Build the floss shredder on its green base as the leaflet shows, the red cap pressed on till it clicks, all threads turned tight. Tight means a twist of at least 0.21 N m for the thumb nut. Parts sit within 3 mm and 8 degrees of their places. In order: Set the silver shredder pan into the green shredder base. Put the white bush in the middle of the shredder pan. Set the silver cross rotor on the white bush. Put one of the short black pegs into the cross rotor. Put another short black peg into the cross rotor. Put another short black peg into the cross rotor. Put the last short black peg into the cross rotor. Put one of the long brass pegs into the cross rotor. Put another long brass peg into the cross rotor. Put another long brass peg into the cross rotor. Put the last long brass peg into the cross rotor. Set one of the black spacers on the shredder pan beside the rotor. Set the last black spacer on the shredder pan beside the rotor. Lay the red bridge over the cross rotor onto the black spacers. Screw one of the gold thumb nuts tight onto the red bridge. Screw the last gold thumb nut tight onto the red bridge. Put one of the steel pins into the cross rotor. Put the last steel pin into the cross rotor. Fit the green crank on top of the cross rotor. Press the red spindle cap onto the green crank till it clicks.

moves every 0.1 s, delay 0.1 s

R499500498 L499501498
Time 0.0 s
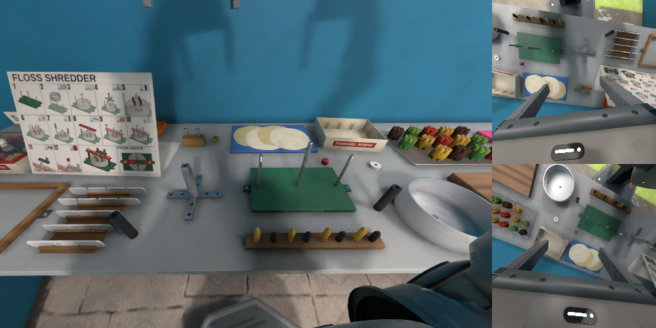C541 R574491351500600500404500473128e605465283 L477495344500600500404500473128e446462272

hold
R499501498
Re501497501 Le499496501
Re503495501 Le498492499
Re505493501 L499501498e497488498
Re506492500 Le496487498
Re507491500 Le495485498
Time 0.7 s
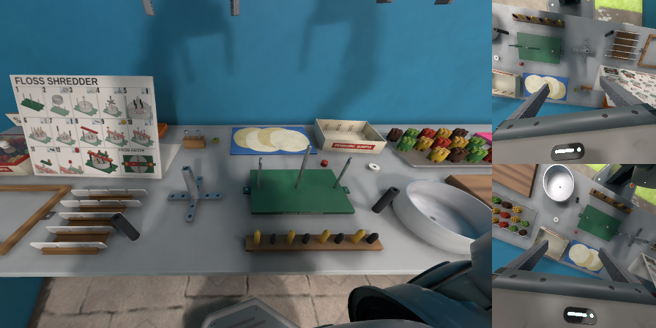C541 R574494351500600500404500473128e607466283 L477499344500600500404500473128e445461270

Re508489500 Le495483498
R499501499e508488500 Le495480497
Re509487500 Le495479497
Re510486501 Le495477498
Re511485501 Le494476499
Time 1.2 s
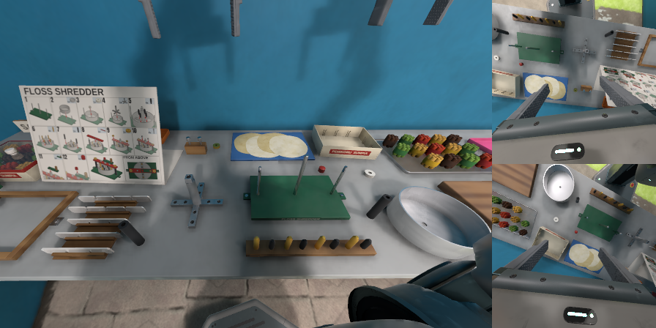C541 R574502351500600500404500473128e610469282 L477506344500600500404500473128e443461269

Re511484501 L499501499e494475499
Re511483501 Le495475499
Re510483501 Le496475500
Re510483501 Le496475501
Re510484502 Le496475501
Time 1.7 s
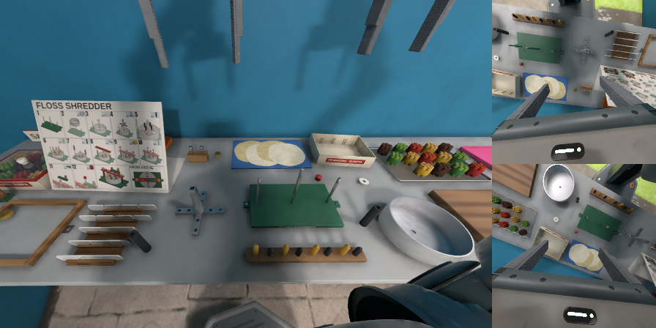C541 R574513351500600500404500473128e615473282 L477517344500600500404500473128e440460267

Re510484502 Le496476502
Re509484503 Le497477502
Re508484503 Le497477503
Re508484503 Le497477504
Re508484503 Le497477504
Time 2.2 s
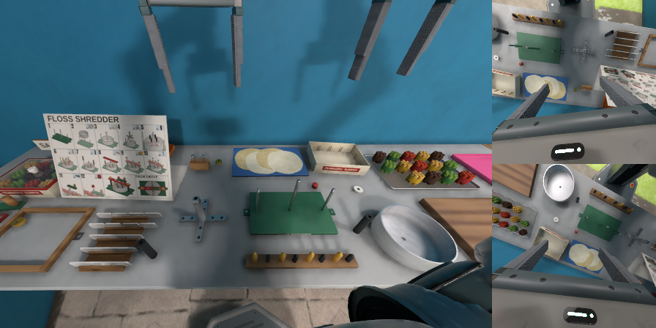C541 R574524351500600500404500473128e620477282 L477528344500600500404500473128e438460268

Re508484503 Le498478504
Re507484504 Le499478505
Re507484504 Le499478505
Re507484504 Le500478505
Re506483504 Le500478505
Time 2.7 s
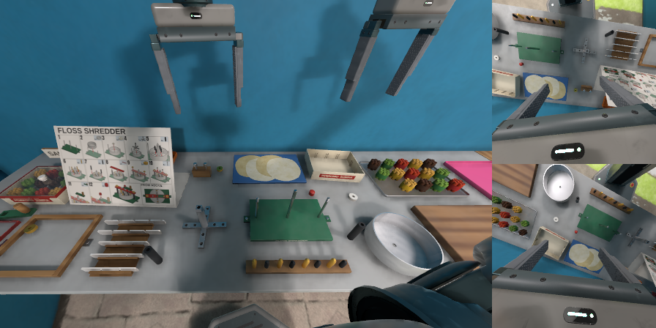C541 R574535351500600500404500473128e624481283 L477539344500600500404500473128e437461269

Re506485504 Le500481505
R499499498e504488504 Le500484505
Re503490503 Le500488505
Re502492503 Le500491504
Re502493502 L499499498e500493504
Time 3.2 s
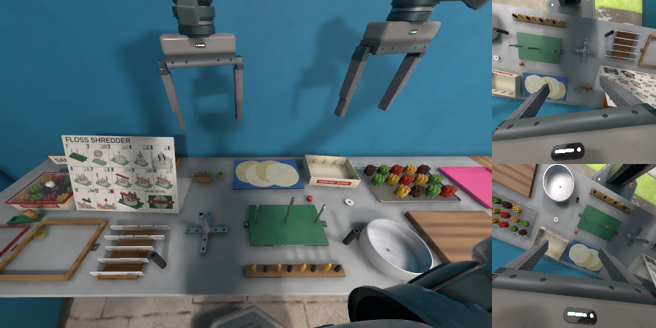C541 R573544350500600500404500473128e627484284 L477548344500600500404500473128e437461271

Le501495503
hold
hold
hold
hold
B498497499
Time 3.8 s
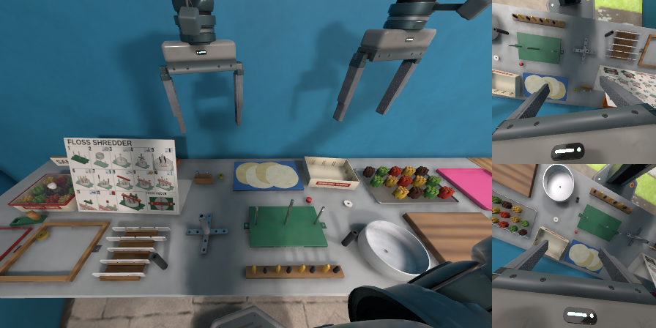C541 R573547351500600500404500473128e627484285 L477550344500600500404500473128e437461271

B494490496
L501500498 B489482492
B484474489
B480467486
B476461484
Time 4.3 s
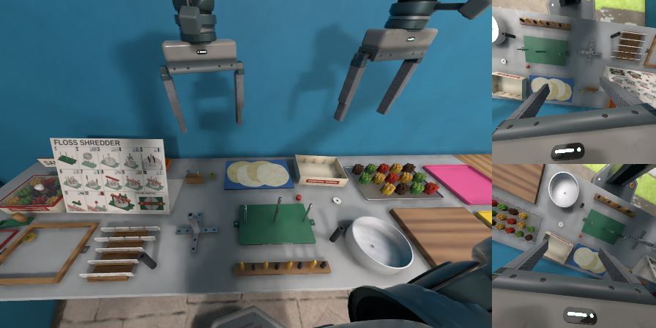C541 R574546350500600500404500473128e626484285 L477550343500600500404500473128e436461271

B472456481
B469451479
R504502501 B467447478
B465444477
R500498495 B464443476
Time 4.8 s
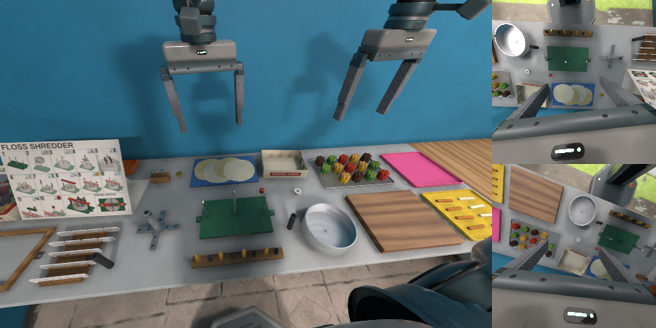C541 R574547350500600499404500473128e628484284 L477551343500600499404500473128e438461270

B463442475
B463442475
B464443475
B465445476
B467448478
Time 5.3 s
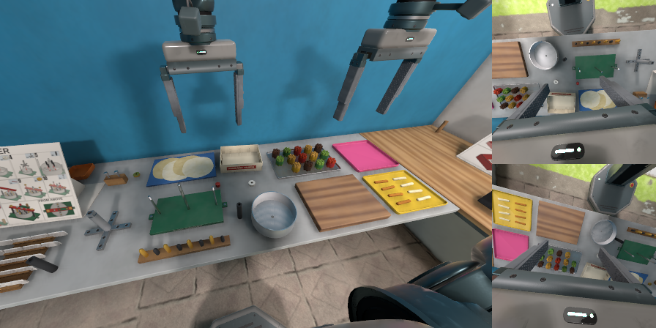C541 R574546351500600500404500473128e623484287 L477550344500600500404500473128e433461272

B470452480
B474457482
B477463484
B481470487
B485477490
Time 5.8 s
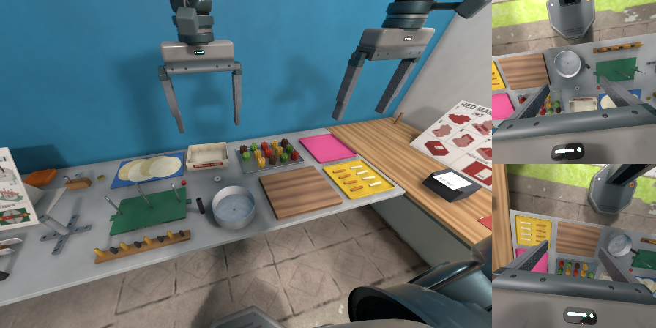C541 R573546351500600500404500473128e626484286 L476550344500600500404500473128e436461272

B490484493
B495491496
hold
hold
hold
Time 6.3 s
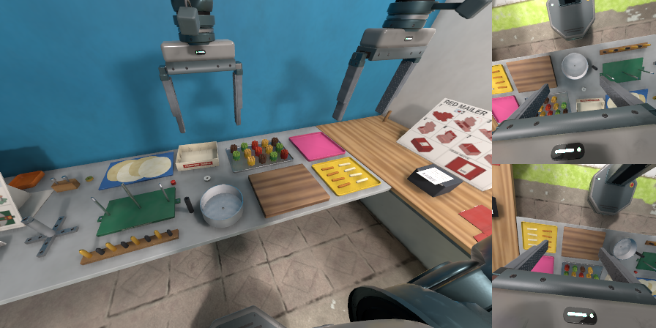C541 R573546351500600500404500473128e626484285 L476550344500600500404500473128e436461272

hold
hold
hold
hold
hold
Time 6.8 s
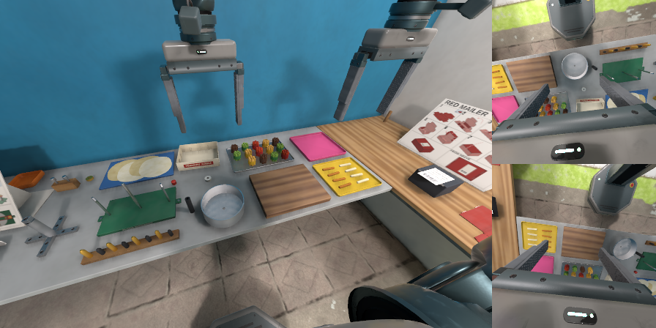C541 R574546351500600500404500473128e627484285 L477550344500600500404500473128e437461271

hold
L497507498500499500460e494503505
L496515496500499500460e486506509
L493529495500497500460e477511515
L488541494500496500460e471516520
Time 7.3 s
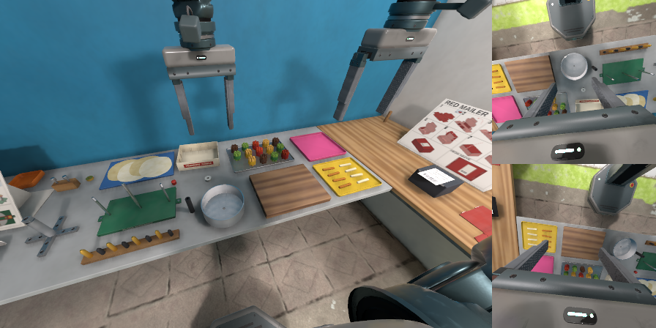C541 R574546351500600500404500473128e627484285 L476554343500600500404500472076e435462272

L485553494500495500464e465521525
L483559493500494500500e462527529
L483562493500494500500e461532531
L484563492501494499500e466534529
L484563492501494499500e470535528
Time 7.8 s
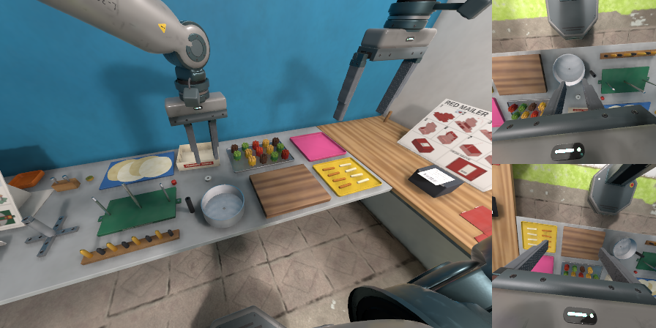C541 R574546351500600500404500473128e628484285 L470578341500600499407499464040e420472283

L484562492500493500500e473536527
R500500498 L483562492500493500500e472541528
L483563493500494500500e469548529
L483563493501494500500e470550526
L484561493501494500500e471552524
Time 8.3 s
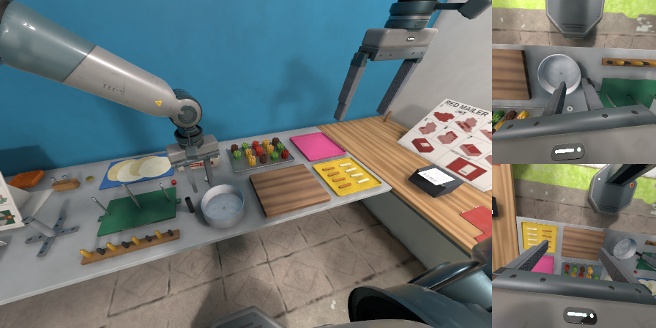C541 R574546350500600500404500473128e628484285 L462607338500600499411500454040e407489296

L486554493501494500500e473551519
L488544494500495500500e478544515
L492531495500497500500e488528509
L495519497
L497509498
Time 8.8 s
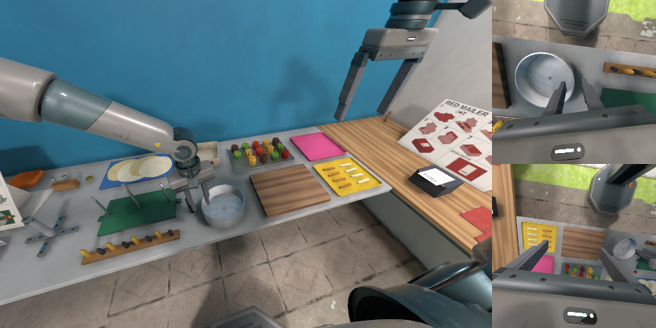C541 R574546350500600500404500473128e628484284 L457627336500600500415500448040e397509304

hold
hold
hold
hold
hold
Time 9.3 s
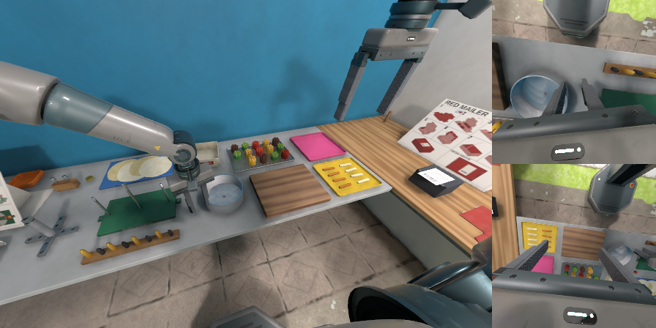C541 R574546350500600500404500473128e628484284 L457628336500600500415500448040e396511305

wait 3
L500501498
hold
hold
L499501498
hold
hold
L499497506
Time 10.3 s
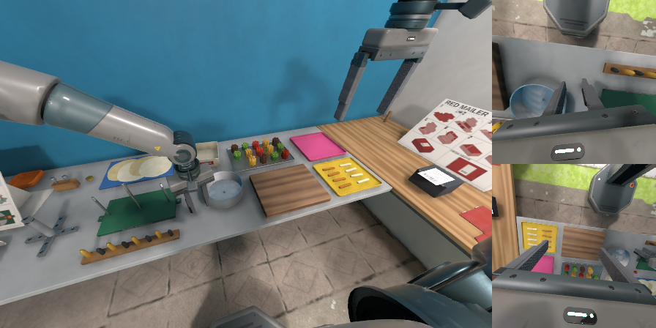C541 R574546350500600500404500473128e628484284 L457628336500600500415500448040e396511305

L499494514
L499492526
L498494534500499500500
L498500538
L498505536e509516511
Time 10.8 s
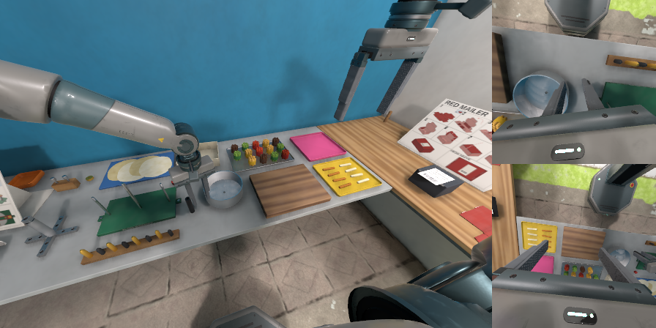C541 R574546350500600500404500473128e628484285 L457626346500600500415500447040e397514307

L498507527e508513509
L498507518e506509506
hold
hold
L500501500501500500500
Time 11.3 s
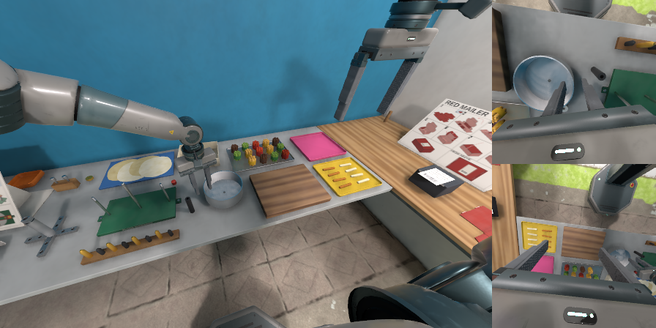C541 R574546350500600500404500473128e628484284 L456628356500600499415500447040e399518309

hold
hold
hold
hold
L500505500
L500510501
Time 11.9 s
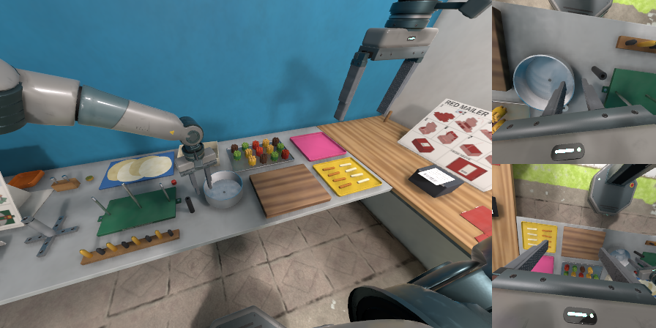C541 R574546350500600500404500473128e628484284 L456628356500600500415500447040e400518309

L500520501
L500527500
L500528499
L500524499e499521506
L499516499e496519504
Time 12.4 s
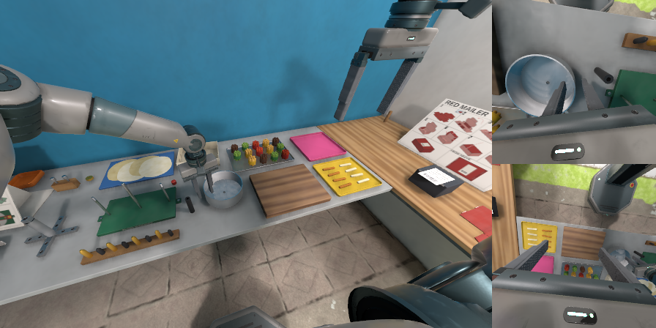C541 R574546350500600500404500473128e628484284 L457637357500600500415500447040e401524312

L499511499e494516502
L499506499
hold
hold
hold
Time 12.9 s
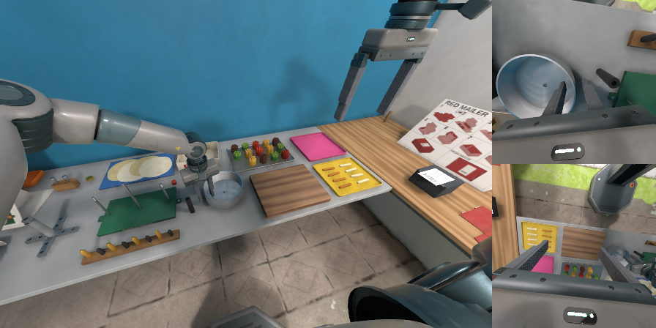C541 R574546350500600500404500473128e628484284 L457642357500600500415500447040e399530313

L500500498500500500460
hold
hold
hold
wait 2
L499493499
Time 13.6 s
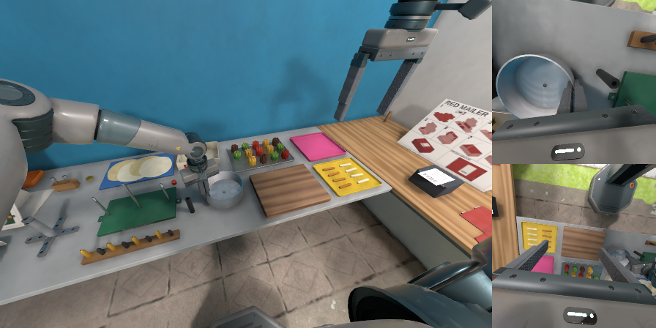C541 R574546350500600500404500473128e628484284 L457642357500600500415500447004e399530313

L499483499
L500466500
L499453499
L496446498501499498500
L489450498501497498500e486471483
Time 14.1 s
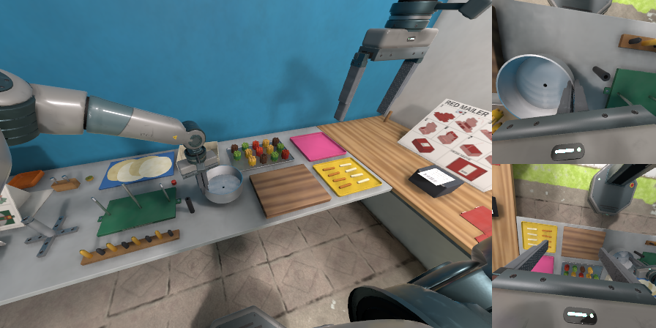C541 R574546350500600500404500473128e628484284 L456630356499600500415499447004e398524311

L475459497501492499500
L460469495501487499500
L447474494501483499500
L441475493501481499500e460487469
L437475493500480499500e461488467
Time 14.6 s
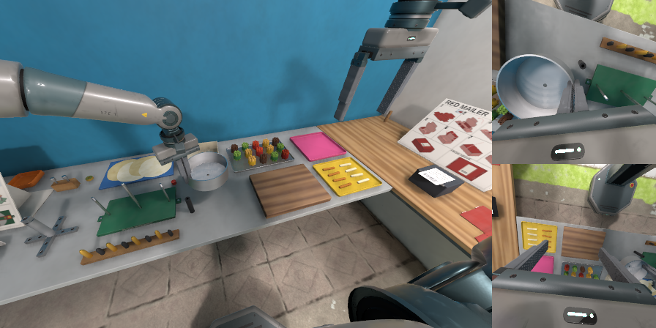C541 R574546350500600500404500473128e628484284 L441613355499600500425500434004e388513301

L437476492500479499500e464488466
L437478492501479499500e460498465
L436479492501479500500e459505465
L435480492501480500500e463507467
L435482493501480499500e469503467
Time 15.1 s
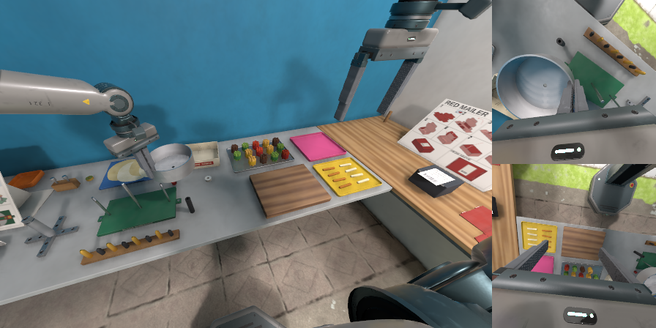C541 R574546350500600500404500473128e628484284 L412603353500600499451499413004e370510286

L441483494501481499500e473504470
L448485494502483500500e475510475
L462488495502488500500
L475493497501492500500
L488495499
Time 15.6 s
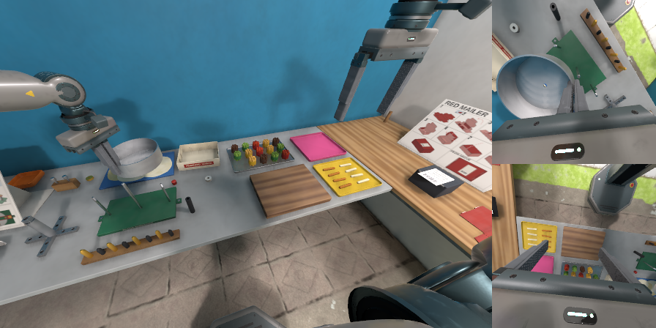C541 R574546350500600500404500473128e629484284 L389597350501600499475499403004e358513273

hold
hold
L501499499502500500500
L501499499503500500500
hold
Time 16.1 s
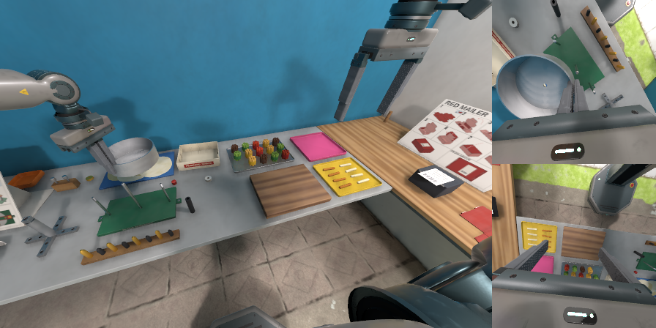C541 R574546350500600500404500473128e628484284 L387596350500600499477499403004e357514272

hold
hold
L500499499
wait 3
L500499493
L500499486
L499499473
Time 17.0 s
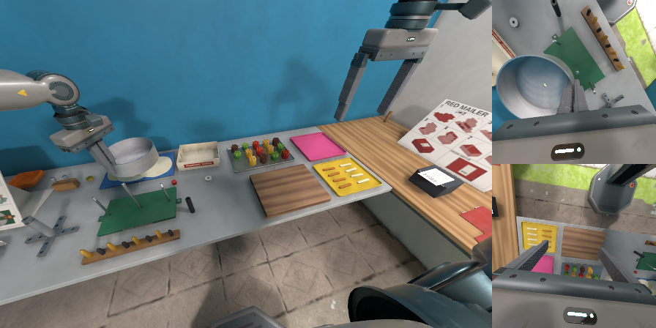C541 R574546350500600500404500473128e628484284 L387596350500600500477500403004e356514271

L498499463
L497499456501501499500
L497499454
L498500460e482511470
L499501469e487511479
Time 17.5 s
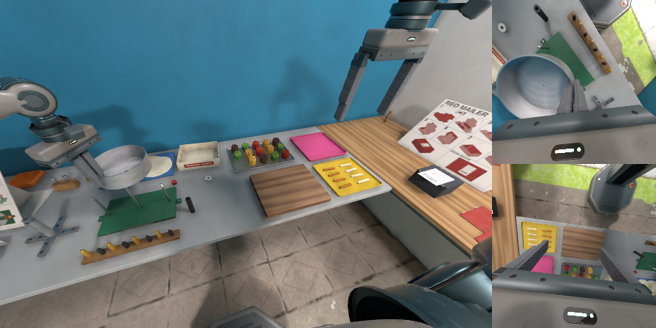C541 R574546350500600500404500473128e628484284 L386596334500600500476500403004e349514259

L500504482501500500500e493509490
L500507491e497506497
L500509497
L500509498
L501508499
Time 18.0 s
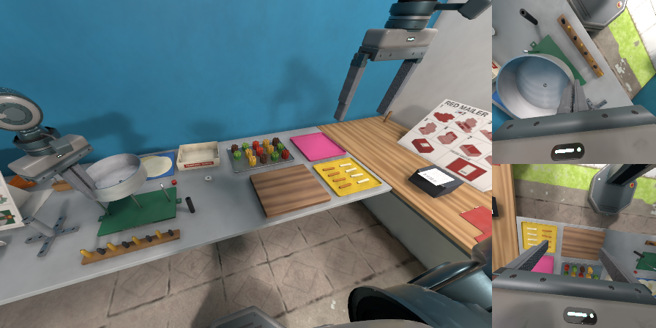C541 R574546350500600500404500473128e628484285 L385599326500600500476500403004e344518253

L501507499
hold
hold
L499501499
hold
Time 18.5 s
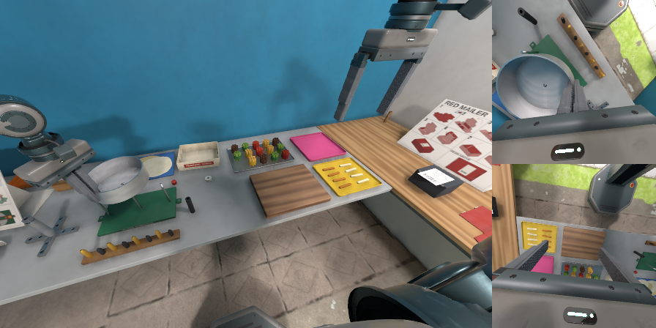C541 R574546350500600500404500473128e628484285 L385602326500600501476501403004e344519253

hold
L500506499
L500515499
L500529499501500500500
L500539499
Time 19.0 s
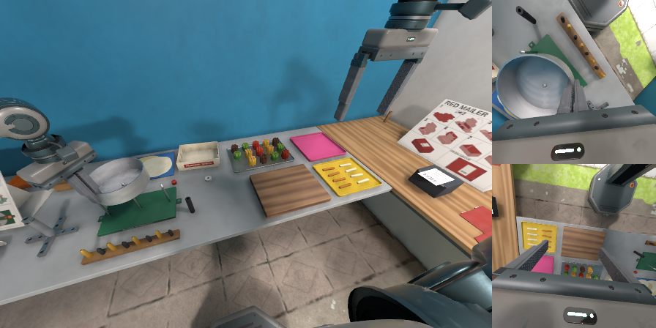C541 R574546350500600500404500473128e628484285 L385604326500600500476500403004e344520253

L500546499e500518512
L500548499e499524512
L500549499e497531510
L500547499e498532511
L500540499
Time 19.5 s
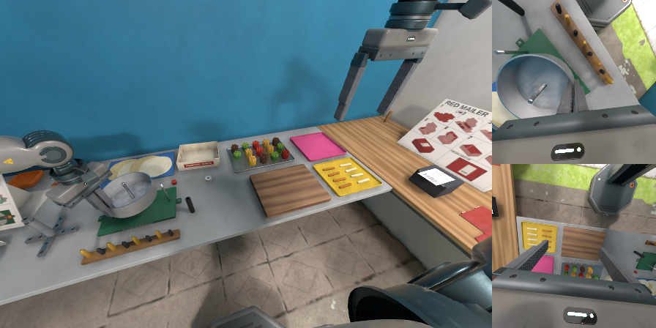C541 R574546350500600500404500473128e628484284 L385624326500600500476500403004e343530257

L500531499
L500520499
L500512499
L500506499
hold
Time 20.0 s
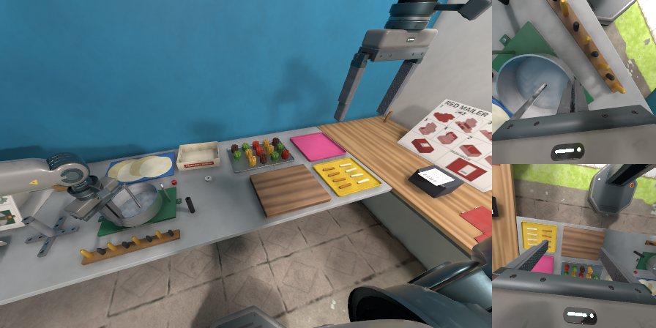C541 R574546350500600500404500473128e628484284 L385638326500600500476500403004e342538260

L500501499
hold
hold
L500502499499500500520
hold
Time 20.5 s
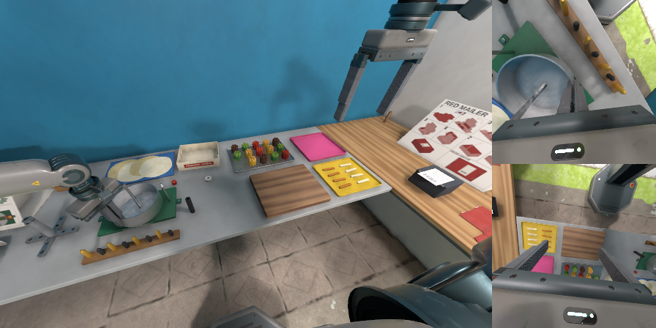C541 R574547350500600500404500473128e628484285 L385638326500600500476500403005e342538260

hold
hold
L501497499
L501490499
L500478499501500500500
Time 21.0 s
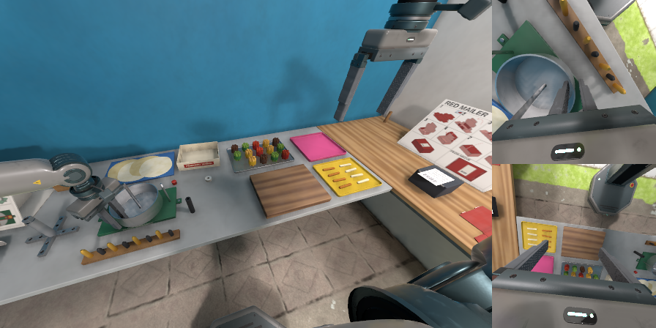C541 R574546350500600500404500473128e628484285 L385638326500600499476499403024e343538261

L500466499
L505459500501498499500e502479494
L513457503500496499500
L524460507499492498524
L536464513499488497500
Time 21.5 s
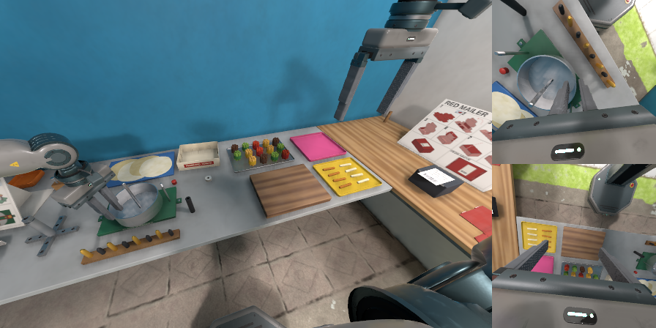C541 R574546350500600500404500473128e628484285 L388622327500600501479501402024e343531258

L546472519499485495500
L554482524500482495500e524485537
L557491528500480494500e528487541
L558496531501479494500
L555499534501479493500
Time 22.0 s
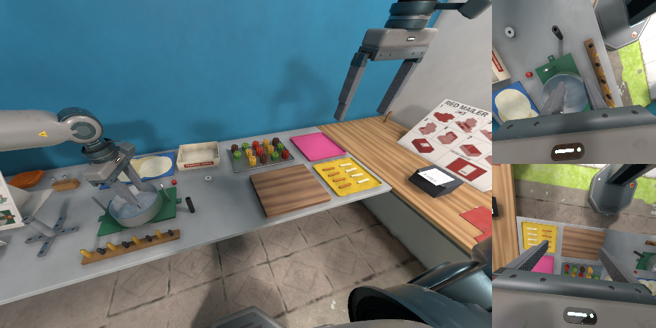C541 R574546350500600500404500473128e628484285 L410612337507600501505500400048e352524271

L552501538501479493500
L549505542502479493500
L546510545503479494500e534506539
L542515547503479494500e534509537
L539519548503480495500e535510535
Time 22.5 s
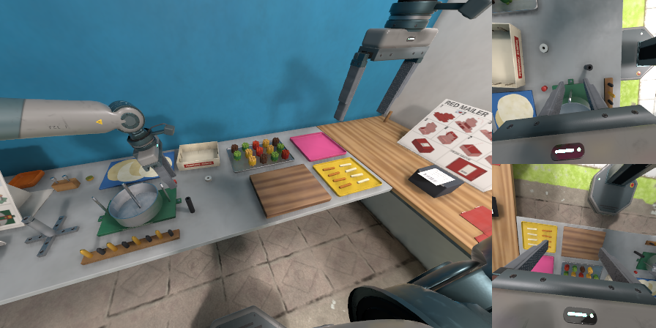C541 R574546350500600500404500473128e628484284 L433614356516599506537500407048e366524289

L535521550504480495500
L532522553504480495500
L528520552505481495500
L524519548505483496500
L517516538504487497500
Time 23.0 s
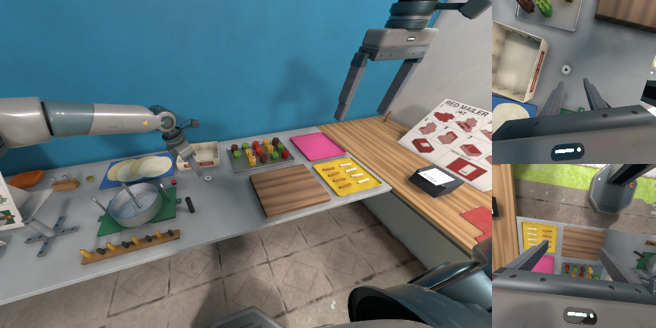C541 R574546350500600500404500473128e628484284 L449622379520597516564499423048e382531304

L510514526503491498500
L504510514
L501506506
hold
L499501499
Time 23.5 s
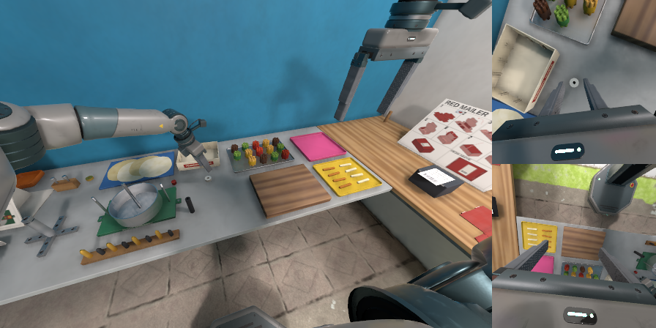C541 R574546350500600500404500473128e628484284 L453627388521596520572499430048e390536310

hold
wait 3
L499505499
L499512499
L498523499500499500500
L498531499
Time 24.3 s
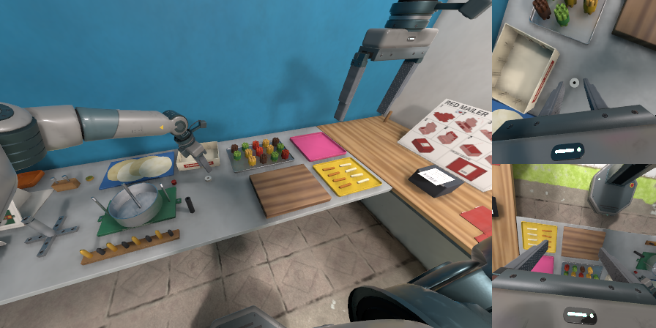C541 R574546350500600500404500473128e628484284 L453629388520596521572500430048e390537310

L498535499
L499535499
L499528500e507514505
L500522499e506511504
L500513499
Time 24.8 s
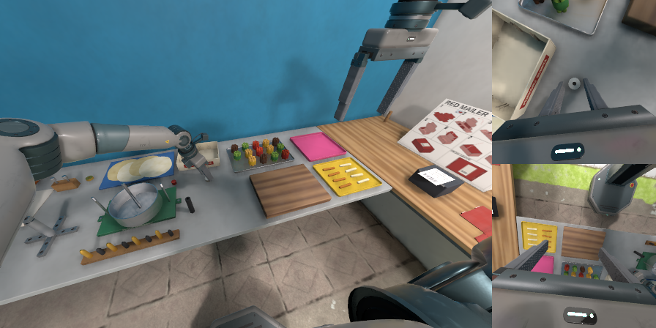C541 R574546350500600500404500473128e628484284 L452644389520596521572500431048e392546312

L499509498
hold
L499502499
hold
L500500499500500501460
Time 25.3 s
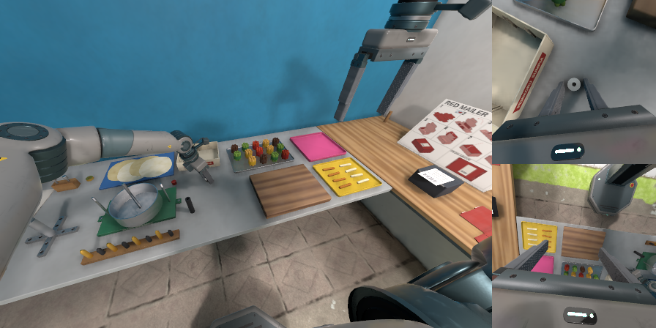C541 R574546350500600500404500473128e628484284 L452647389520596521572500431048e392548312

L500500499500500501460
L499500499500500500469
hold
hold
hold
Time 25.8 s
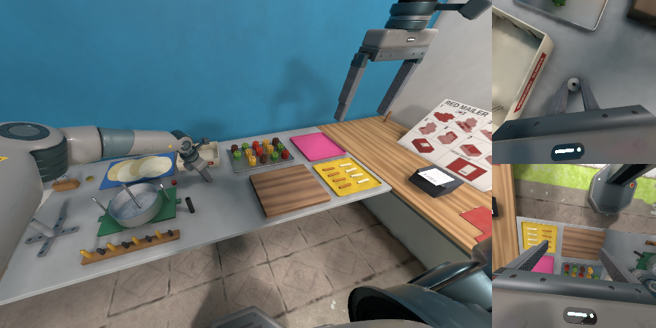C541 R574547350500600500404500473128e628484284 L452647389520596520572500431030e392548312

hold
L500493498
L500484498
L500468499
L499457498
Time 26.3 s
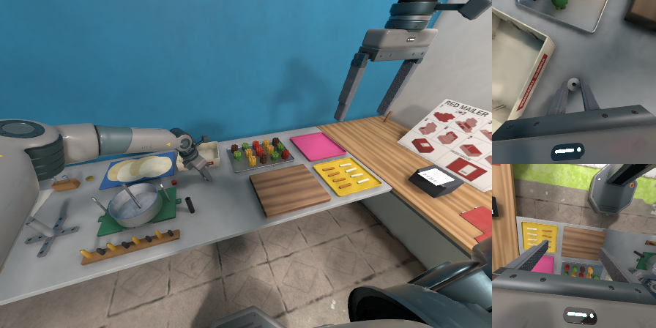C541 R574546350500600500404500473128e628484284 L452644388520596521572500431030e392546312

L497451497
L493454493
L483463487
L471471479
L459477471e463480471
